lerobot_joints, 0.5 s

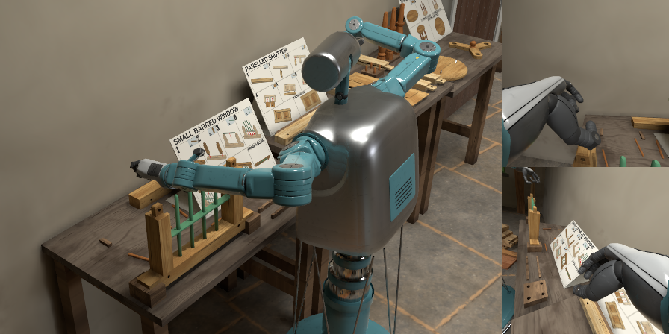R joints 63 105 -44 105 142 -73 -32, 359 -403 353, -14 33 -93, 77 63 11, 23, tips 15 28 125, 24 66 125, 6 66 125. L joints 64 128 -63 121 -26 18 172, 404 475 373, 47 -49 -73, -87 -40 -29, 28, tips 16 -17 107, 16 -77 107, 6 -44 74. Torso joints 271. Base. Camera -729 1645 1387, 48 -70 -52, -82 -57 0
{"right_j1.pos": 62.8, "right_j2.pos": 105.5, "right_j3.pos": -43.6, "right_j4.pos": 105.3, "right_j5.pos": 141.5, "right_j6.pos": -72.5, "right_j7.pos": -32.0, "right_grip.pos": 24, "right_thumb_x.pos": 15.1, "right_thumb_y.pos": 27.6, "right_thumb_z.pos": 124.6, "right_index_x.pos": 24.1, "right_index_y.pos": 66.0, "right_index_z.pos": 125.5, "right_middle_x.pos": 6.5, "right_middle_y.pos": 66.2, "right_middle_z.pos": 125.0, "left_j1.pos": 63.6, "left_j2.pos": 128.1, "left_j3.pos": -62.9, "left_j4.pos": 120.5, "left_j5.pos": -26.3, "left_j6.pos": 18.0, "left_j7.pos": 171.6, "left_grip.pos": 30, "left_thumb_x.pos": 16.1, "left_thumb_y.pos": -16.9, "left_thumb_z.pos": 106.6, "left_index_x.pos": 16.1, "left_index_y.pos": -77.1, "left_index_z.pos": 107.4, "left_middle_x.pos": 6.4, "left_middle_y.pos": -43.5, "left_middle_z.pos": 73.9, "t1.pos": 271.3, "forward.pos": 0.0, "left.pos": 0.0, "turn_left.pos": 0.0}

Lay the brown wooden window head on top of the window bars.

{"right_j1.pos": 62.8, "right_j2.pos": 105.4, "right_j3.pos": -43.4, "right_j4.pos": 105.4, "right_j5.pos": 141.4, "right_j6.pos": -72.6, "right_j7.pos": -31.9, "right_grip.pos": 25, "right_thumb_x.pos": 15.2, "right_thumb_y.pos": 27.4, "right_thumb_z.pos": 124.6, "right_index_x.pos": 24.1, "right_index_y.pos": 66.1, "right_index_z.pos": 125.5, "right_middle_x.pos": 6.5, "right_middle_y.pos": 66.3, "right_middle_z.pos": 125.0, "left_j1.pos": 63.8, "left_j2.pos": 128.1, "left_j3.pos": -63.1, "left_j4.pos": 120.6, "left_j5.pos": -26.3, "left_j6.pos": 18.0, "left_j7.pos": 171.6, "left_grip.pos": 30, "left_thumb_x.pos": 16.2, "left_thumb_y.pos": -17.0, "left_thumb_z.pos": 106.5, "left_index_x.pos": 16.1, "left_index_y.pos": -76.9, "left_index_z.pos": 107.3, "left_middle_x.pos": 6.4, "left_middle_y.pos": -43.4, "left_middle_z.pos": 73.2, "t1.pos": 271.3, "forward.pos": -3.7, "left.pos": 38.1, "turn_left.pos": -17.8}
